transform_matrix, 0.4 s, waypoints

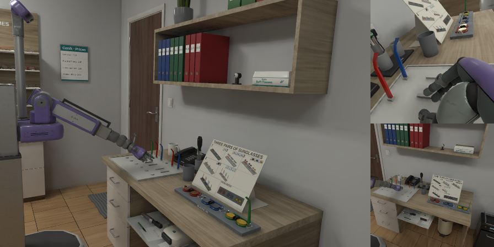R 676 -208 78, 79 -3 -61, -4 -100 0, 20, tips 15 30 122, 24 65 123, 7 65 123, -8 31 78, -18 32 70. Base. Camera -209 -1881 618, 56 81 -15, 82 -56 4
matrix: 0.614 -0.035 0.788 0.676 -0.023 -0.999 -0.027 -0.208 0.789 -0.001 -0.615 0.078; gripper: 0.020; thumb: 0.015 0.030 0.122; index: 0.024 0.065 0.123; middle: 0.007 0.065 0.123; ring: -0.008 0.031 0.078; little: -0.018 0.032 0.070
base: 0.000 0.000 0.000

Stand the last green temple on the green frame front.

matrix: 0.615 -0.035 0.788 0.676 -0.024 -0.999 -0.026 -0.208 0.788 -0.003 -0.615 0.078; thumb: 0.015 0.031 0.122; ring: -0.008 0.031 0.077; little: -0.018 0.032 0.071
base: 0.006 0.089 -0.001
